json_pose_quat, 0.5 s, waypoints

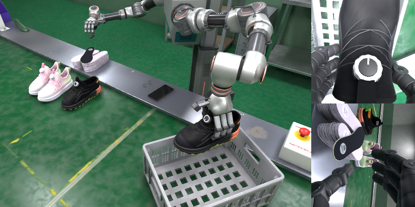R 635 -201 141, 7 95 -31, 2 31 95, 28, tips 0 -23 145, 23 22 147, 0 22 147, -23 22 147. L 71 839 245, 1 -1 -100, 30 -95 1, 72, tips 0 48 145, 23 -43 147, 0 -42 147, -23 -40 146. Camera 312 1411 833, -6 -77 -64, -100 8 0
{"right": {"position": [0.635, -0.201, 0.141], "rotation": [0.024, 0.030, 0.809, 0.587], "gripper": 0.028, "thumb": [0.000, -0.023, 0.145], "index": [0.023, 0.022, 0.147], "middle": [0.000, 0.022, 0.147], "ring": [-0.023, 0.022, 0.147]}, "left": {"position": [0.071, 0.839, 0.245], "rotation": [0.004, 0.989, 0.151, 0.003], "gripper": 0.072, "thumb": [0.000, 0.048, 0.145], "index": [0.023, -0.043, 0.147], "middle": [0.000, -0.042, 0.147], "ring": [-0.023, -0.040, 0.146]}}

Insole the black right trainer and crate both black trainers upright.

{"right": {"position": [0.635, -0.202, 0.142], "rotation": [0.023, 0.031, 0.809, 0.586], "index": [0.023, 0.021, 0.146], "middle": [0.000, 0.021, 0.146], "ring": [-0.023, 0.021, 0.146]}, "left": {"position": [0.067, 0.845, 0.239], "rotation": [0.000, 0.988, 0.152, 0.002], "gripper": 0.058, "thumb": [0.000, 0.017, 0.140], "index": [0.023, -0.026, 0.145], "middle": [0.000, -0.025, 0.145], "ring": [-0.023, -0.023, 0.144]}}
